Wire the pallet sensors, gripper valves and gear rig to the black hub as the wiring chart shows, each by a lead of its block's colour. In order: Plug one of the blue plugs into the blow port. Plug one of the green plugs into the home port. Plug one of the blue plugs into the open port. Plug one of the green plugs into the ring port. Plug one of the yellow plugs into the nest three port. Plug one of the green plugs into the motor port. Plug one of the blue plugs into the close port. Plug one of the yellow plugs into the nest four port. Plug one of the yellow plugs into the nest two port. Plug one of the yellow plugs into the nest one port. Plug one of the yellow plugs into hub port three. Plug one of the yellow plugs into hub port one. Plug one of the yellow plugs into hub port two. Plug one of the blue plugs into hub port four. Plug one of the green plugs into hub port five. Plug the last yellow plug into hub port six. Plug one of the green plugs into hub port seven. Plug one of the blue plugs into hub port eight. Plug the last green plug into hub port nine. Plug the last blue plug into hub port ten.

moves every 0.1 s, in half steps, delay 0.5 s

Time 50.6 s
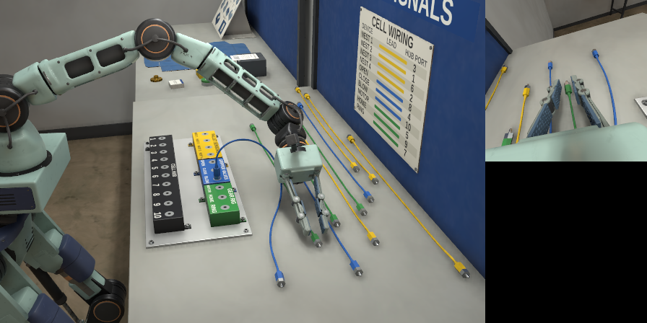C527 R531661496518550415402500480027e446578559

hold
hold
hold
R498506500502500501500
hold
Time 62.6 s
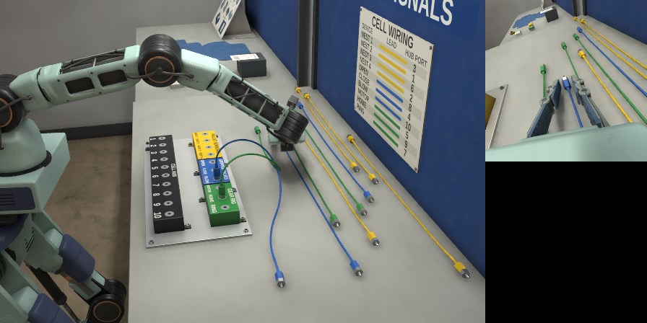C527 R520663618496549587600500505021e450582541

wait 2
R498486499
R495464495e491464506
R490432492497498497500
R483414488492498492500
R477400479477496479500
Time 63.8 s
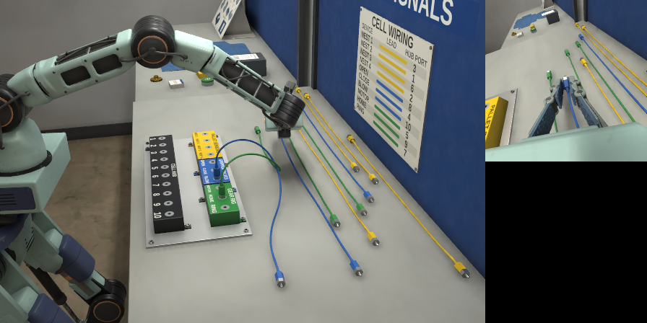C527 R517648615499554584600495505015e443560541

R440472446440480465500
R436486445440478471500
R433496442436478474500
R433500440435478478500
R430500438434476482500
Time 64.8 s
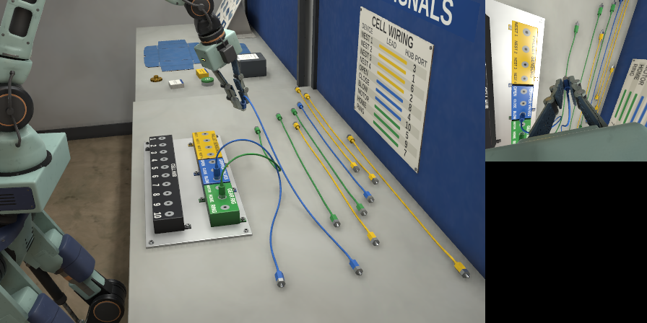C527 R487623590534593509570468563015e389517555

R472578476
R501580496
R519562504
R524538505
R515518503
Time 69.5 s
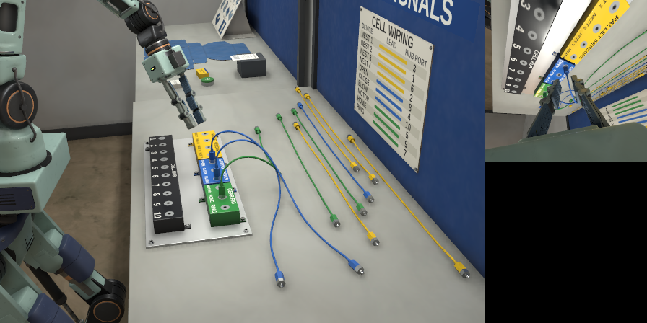C527 R463625576543585470551505586028e377514555

R577500441456452531500
R573500442456452533500
R571502444457452535500
R569500445457454537500
R568500447458456539500
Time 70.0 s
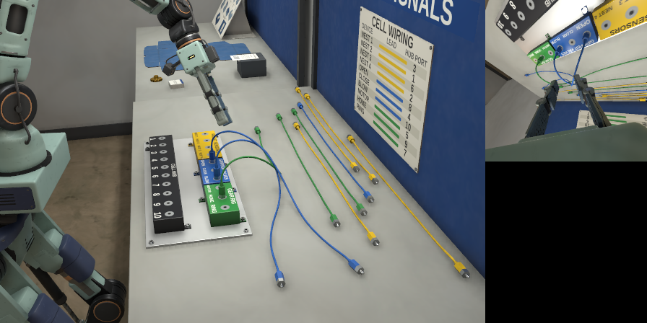C527 R485623559539580455504547588040e390519561

R568500447458456541500
R568500447460458540500
R569500445461460544500
R571506444460462546500
R571516444462462548500
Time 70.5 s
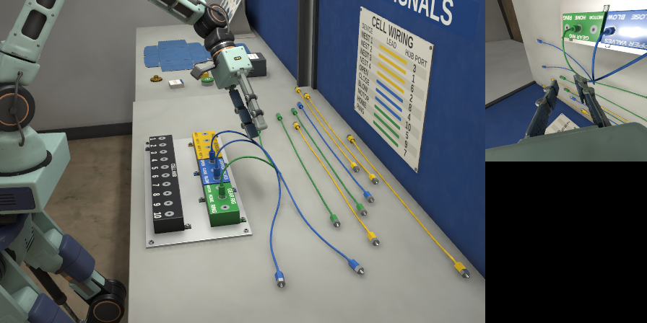C527 R505623544535572440451569554040e407529565

R571532444462462550500
R569552443463464552500
R564572450464468549500
R556588458470472546500
R542586468477478534500
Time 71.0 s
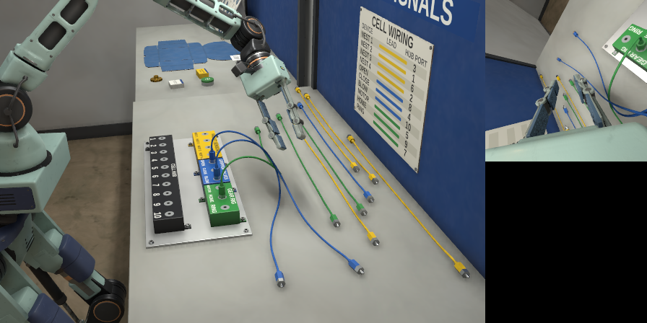C527 R523624529530562428413550506040e425543564

R529576477485486522500
R518550488494492508500
R509526496499496502500
hold
hold
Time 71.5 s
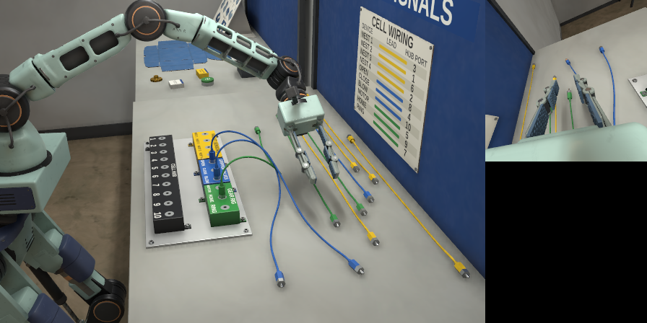C527 R540645516525551418404503472040e443570561

hold
hold
hold
hold
R506520501500500500490
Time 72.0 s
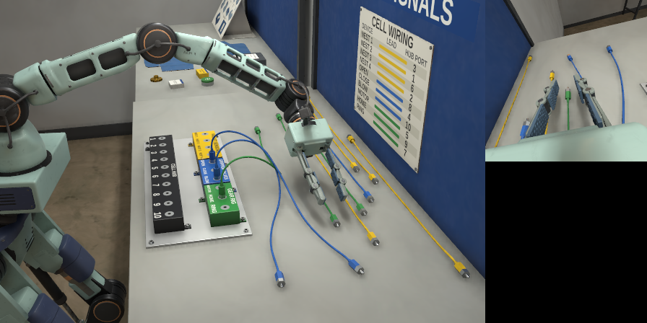C527 R541650515526550417405500470040e445577561

R513540501
R511554502500502500500
R506550501
R502540500
R500528500
R500514500
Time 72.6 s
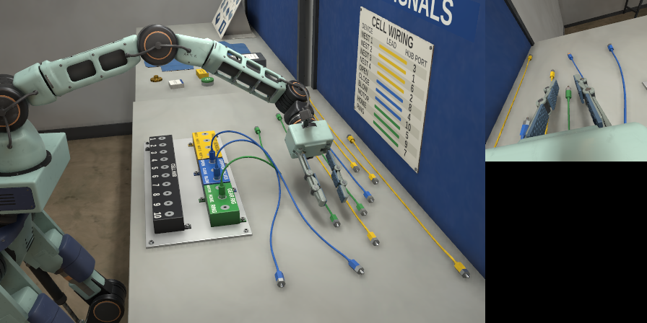C527 R543656515525550417404500470040e447581561

hold
hold
R500506500500500500471
hold
hold
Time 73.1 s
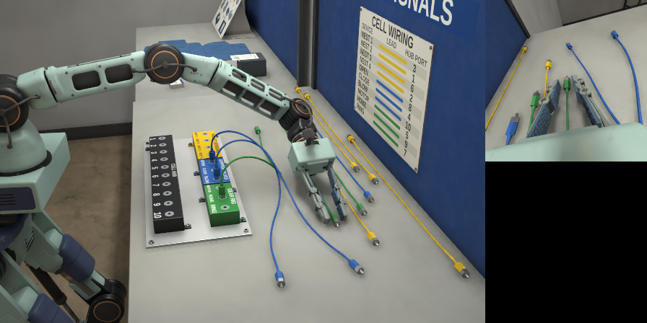C527 R543663515525550417404500471029e448589561

hold
hold
hold
hold
hold
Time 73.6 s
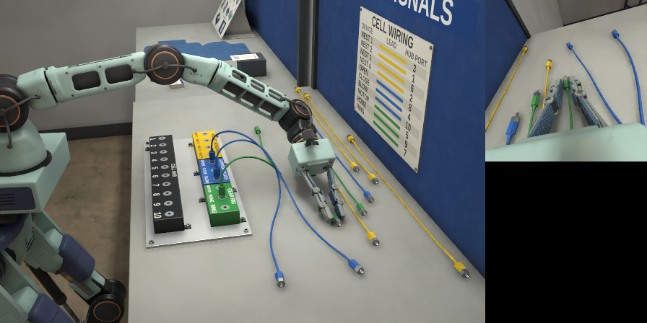C527 R544663515526549417404501471016e448590561

R500482498
R503456493
R508424482506500499500
R511410469511502495500
R519398457522504489500
R526394443531504484500
R532406425543506482500
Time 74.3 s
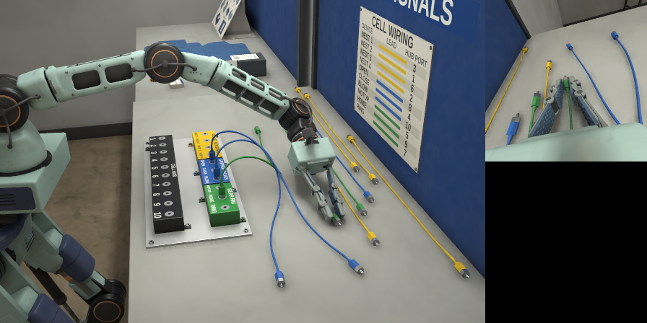C527 R544659514526550417404500471015e448586560

R534430410551508480500
R518458401555512479500
R490482412557514479500
R445490457561516482500
R403492506562516485500
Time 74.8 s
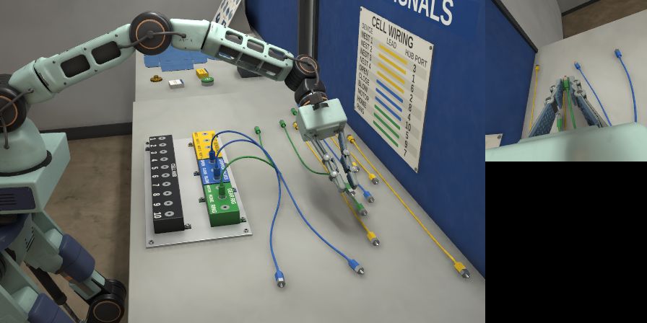C527 R549633501529565430404517476015e445565546

R378490539566520491500
R374492548567522497500
R374496548566522503500
R376494548565520505500
R378494549561518508500
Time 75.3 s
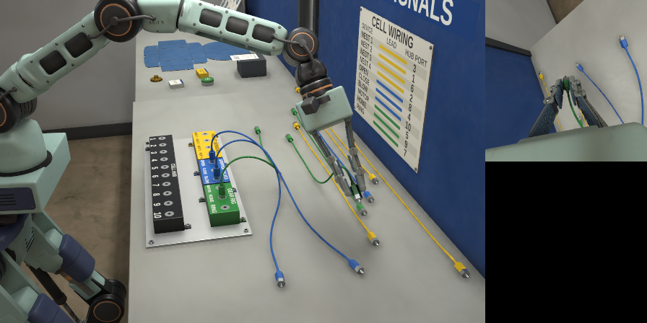C527 R541627485536587468408540505015e431545520

R378494547556518512500
R374496548551516515500
R378498547544512514500
R386516539533506511500
R402540529520502508500
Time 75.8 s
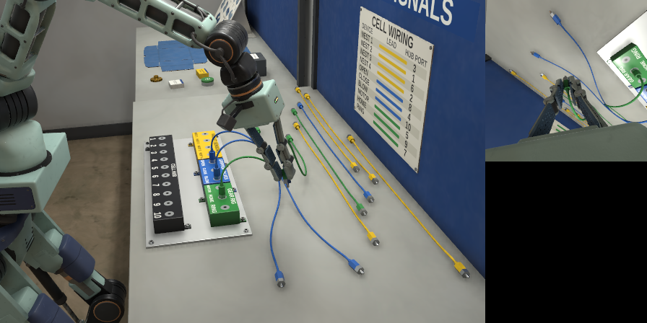C527 R508625497535593514414527543015e404527506

R445568519510500506500
R488586509
R516576507
R524548505
R517520504
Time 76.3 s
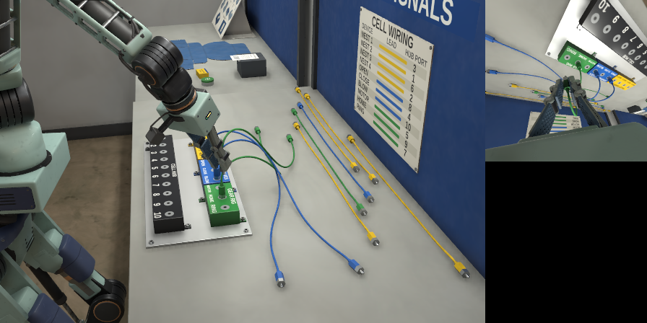C527 R475629508531586541418502557015e386520505

R509508502
hold
R500500500
hold
hold
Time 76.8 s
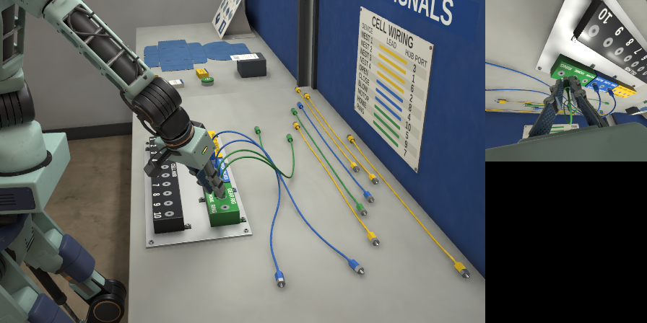C527 R479643510529586542418500557015e394526498

R500500500
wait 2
R506506501502500500500
R513512501
R515514501
R508514500
R502512500
R500512500
R500516500
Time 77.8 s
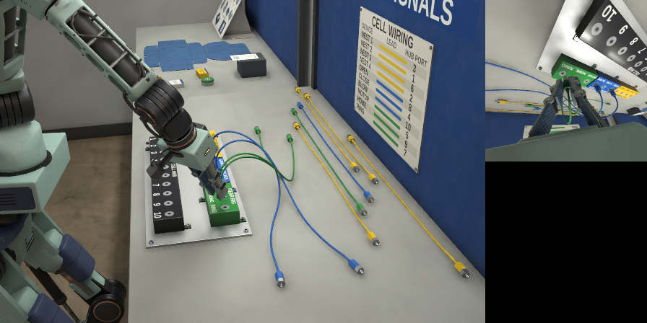C527 R480644510529586542418500557015e395527496

R500520500
R500522500
R500526500500500500500
R500524500
hold
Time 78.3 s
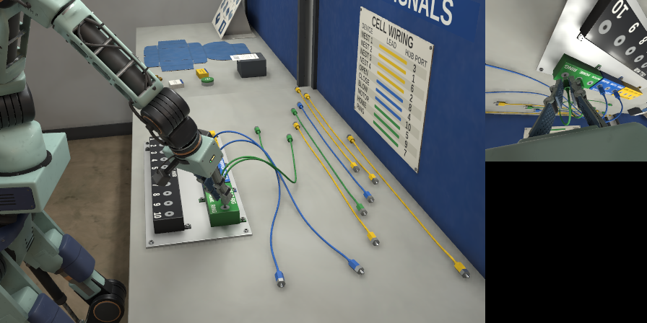C527 R481648510529586542418500557015e398529494

R500506500
R500500500
R500498500
hold
hold
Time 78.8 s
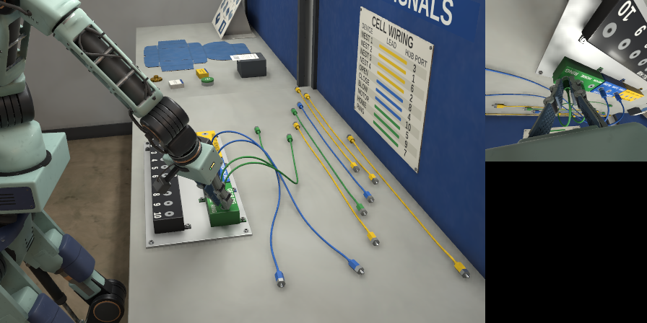C527 R481651510530585543418500557015e398531492

hold
hold
hold
R500498498500500500512
hold
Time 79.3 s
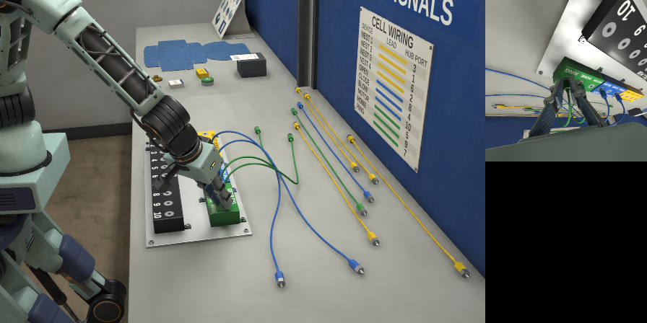C527 R481651510530585543418500557015e398530493

hold
hold
R498496499
R492480492
R485460481
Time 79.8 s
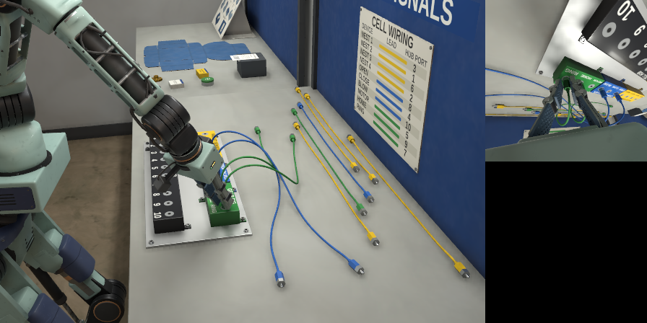C527 R481650510530585543418500557028e398530493

R481438470
R475422465500502500500
R474406467503504503500
R481408490508508506512
R510436541513518511500
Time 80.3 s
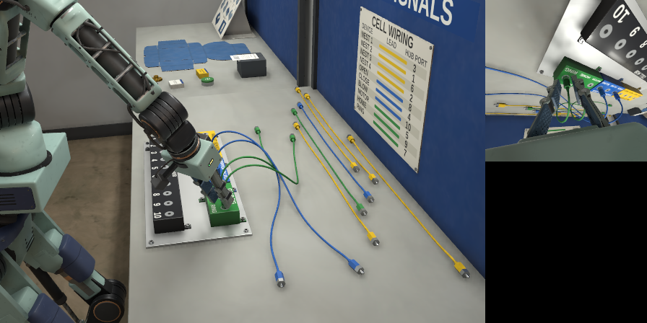C527 R480646508530586543418500557028e395528495

R534468591519528518500
R548490616522534526500
R550498616525538527500
R547500614527542529500
R548500616530546532500
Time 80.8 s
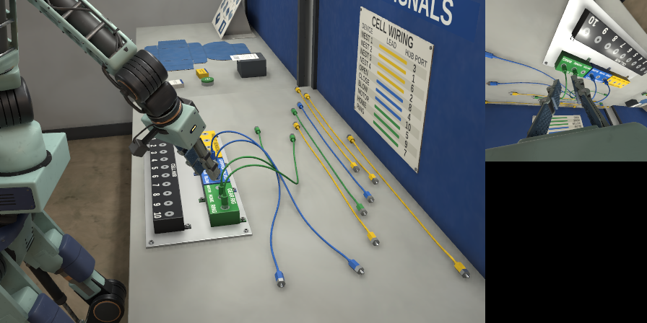C527 R476624505530585544423494563034e386520504

R550500616531548536500
R549500612529548538500
R547500612530548540500
R547500612530548542500
R546500608531548546500
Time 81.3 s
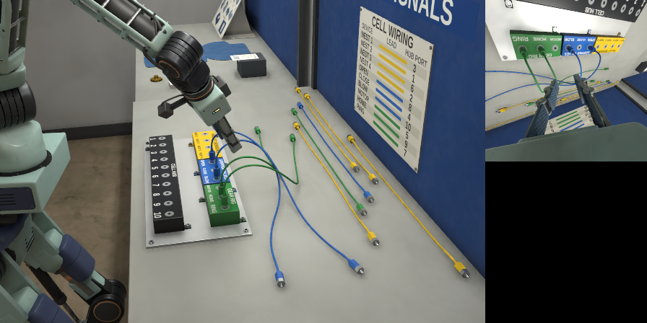C527 R490623540525580555461456581040e396522510

R545500606529546547500
R545500605527544547500
R546500610528546549500
R547502606528544549500
R548500608526542551500
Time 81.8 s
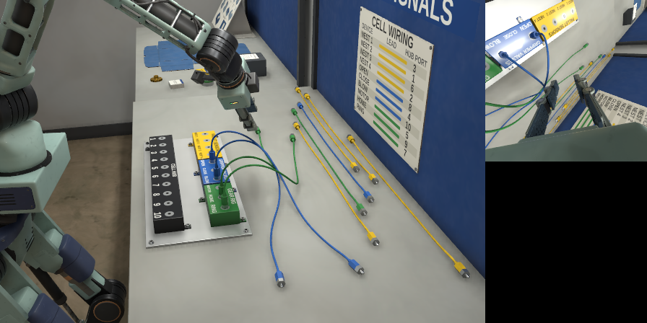C527 R501623567521573565514432572040e411528516

R548500610524540552500
R550502616524538552500
R549510614524536550500
R548522608522532548500
R544544599519530547500
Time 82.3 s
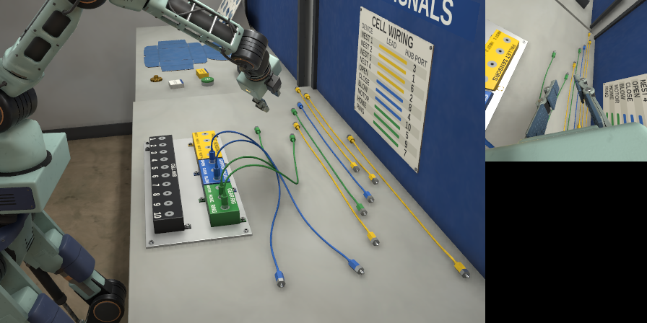C527 R513623596516565575569438539040e426538526

R541568587516526541500
R535586572514524536500
R528592557513520530500
R519580537508514519500
R513562522504508509500
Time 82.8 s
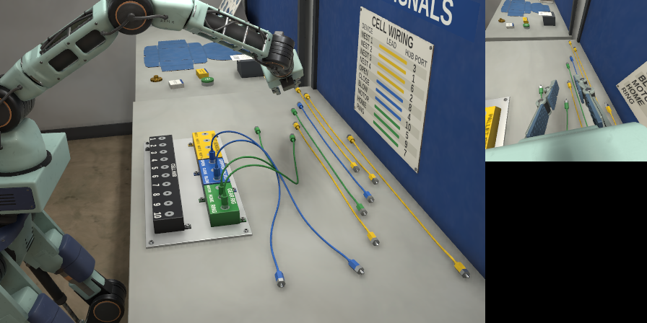C527 R525628627511556582597475504040e441557542

R509534510503504503500
R505516503
hold
hold
hold
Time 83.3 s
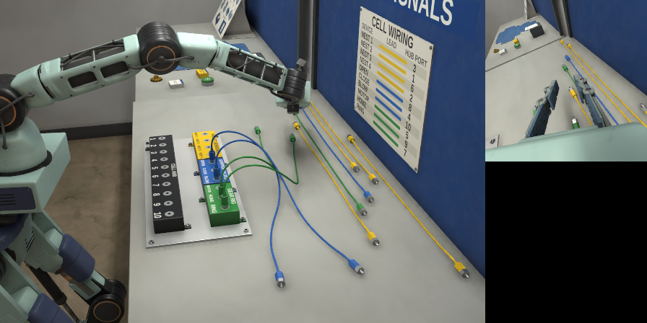C527 R531648641509551586599500490040e449580551

hold
hold
R503520503500508500496
R506540509500516500500
R506552507500516500500
R502550501500512498500
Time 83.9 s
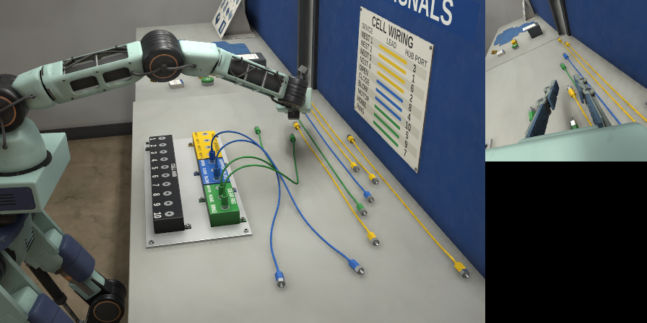C527 R532650641510550586599500489040e449582551

R500540500500508498500
R500528502
R500514500
hold
hold
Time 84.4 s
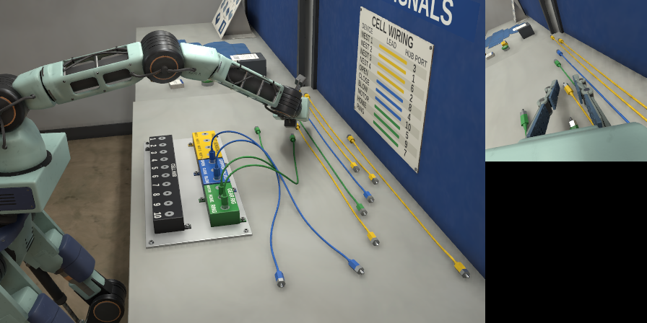C527 R533660642519550585598500478036e450583550

R500512500499500502465
hold
hold
hold
hold
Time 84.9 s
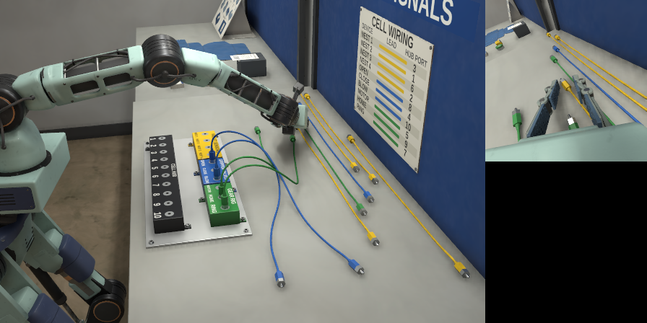C527 R533662642521549585597499477035e450585550

hold
hold
hold
R492492500
R487468497
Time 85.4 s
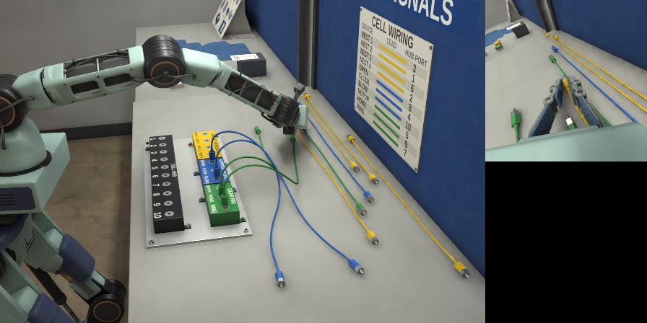C527 R534662642521549584597499476016e450585550

R479436489496498499500
R470416478492496492500
R458406471478492476500
R447406465463488464500
R441412460454484460500
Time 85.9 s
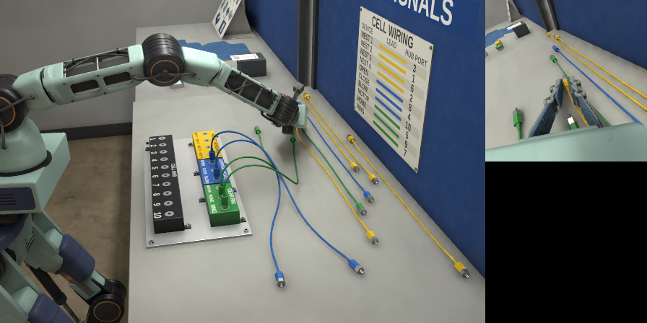C527 R532658642521550584597499477016e449581549

R441422458449480458500
R441438458445476459500
R439450457444474462500
R436462455443474466500
R433472452439472469500
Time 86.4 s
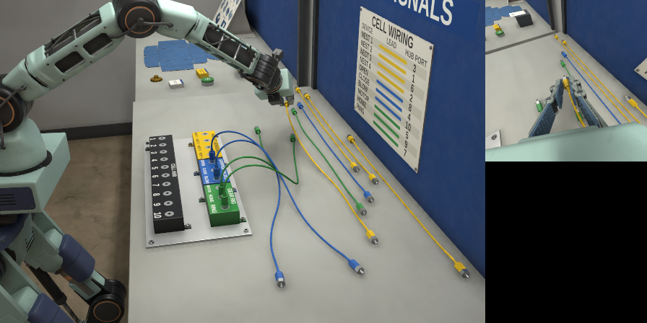C527 R521636634529563572595471487016e434548546

R431484452438470473500
R431494450439470477500
R429498449438470482500
R426500447437468486500
R421498444436468488500
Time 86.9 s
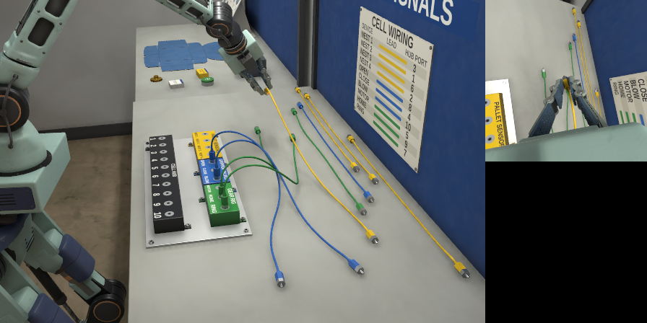C527 R503624622540580544577445531016e407525556

R418498441435468493500
R409498435436468497500
R404504434443472501500
R415528444462484503500
R433556458480492501500
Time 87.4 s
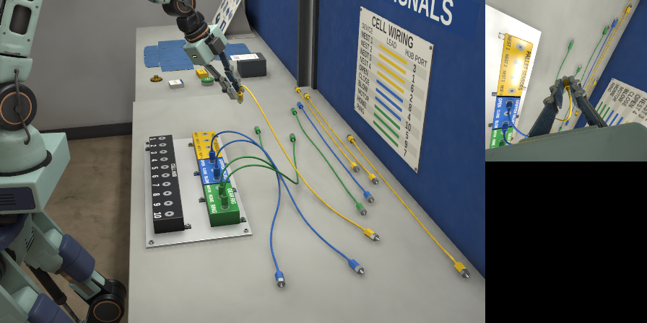C527 R483623608547588509552464577016e385518562

R468576479
R499580494496500501500
R519566502499500502500
R524540505
R517516502
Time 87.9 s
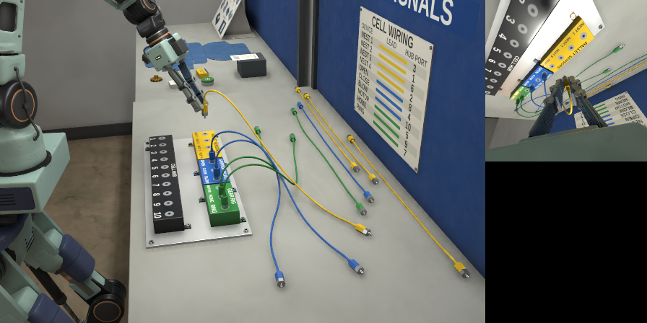C527 R460629593549586484534498594016e374515559

R507506503
hold
hold
hold
hold
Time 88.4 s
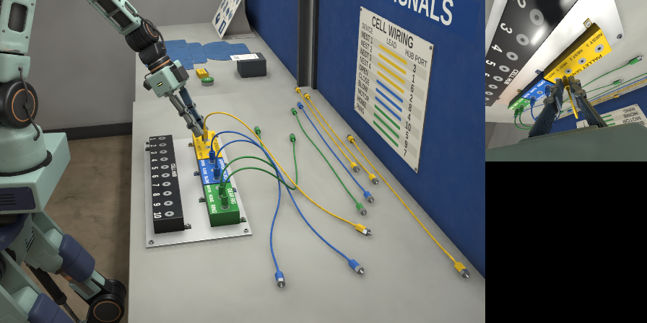C527 R464644593548586482534500594016e379520571

hold
R503502503504500499500
R504506507510500498500
R503506505512500497500
R503506503509500496500
R500508502505500497500
R500512502502500500500
R500514500
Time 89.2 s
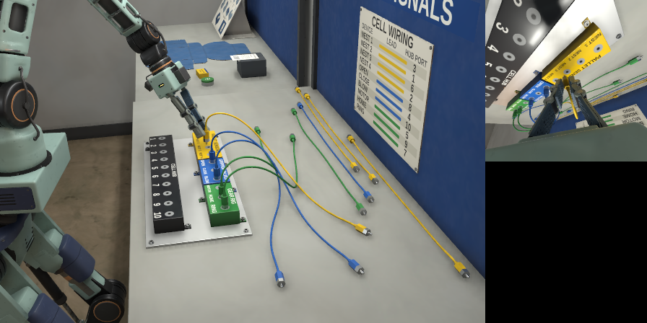C527 R464644594549586484534498594016e379520571

R500518500
R500522500
R500526500
R500524500
hold
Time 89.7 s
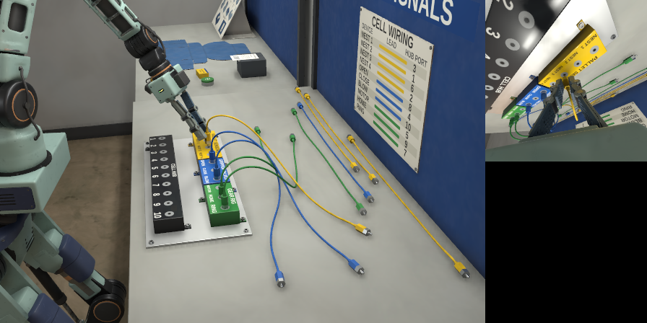C527 R465647594551586489534492594016e379521573

R498506500
R498500500
R498498500
hold
hold
